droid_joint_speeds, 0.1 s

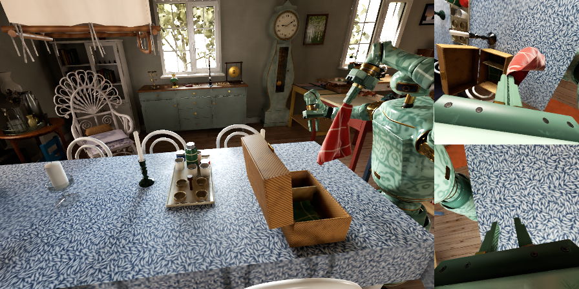R joints 76 50 -36 112 155 -135 5, 469 -211 178, -12 44 -89, 96 27 1, 31. L joints 165 25 -96 96 165 -127 39, 452 109 443, 41 11 -90, -88 -23 -43, 1. Torso joints 177. Base. Camera 857 1073 683, 16 -88 -44, -99 -17 -3

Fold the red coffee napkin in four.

[-0.01, 0.01, 0.01, 0.00, 0.00, 0.00, -0.02, 0.72, 0.02, -0.04, -0.02, -0.02, 0.01, -0.01, 0.02, 1.00, 0.000, 0.000, 0.000, 0.00]
